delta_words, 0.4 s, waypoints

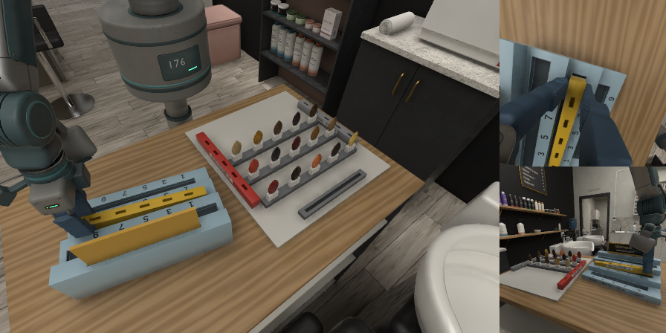R -329 468 263, -6 100 -2, -37 -1 93, 25. Base. Camera 551, 1 76 65, 100 -2 0

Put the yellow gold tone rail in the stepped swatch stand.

R away 1 tipaway 0 open 15
